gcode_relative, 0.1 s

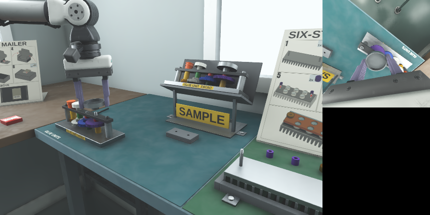R 589 17 100, 1 0 -100, -60 80 0, 54. Base. Camera 165 -443 269, 82 49 -30, 50 -87 -4

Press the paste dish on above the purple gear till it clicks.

G91 G1 X-0.3 Y-0.9 Z-2.1 A0.0 B0.0 C0.0 S44.8
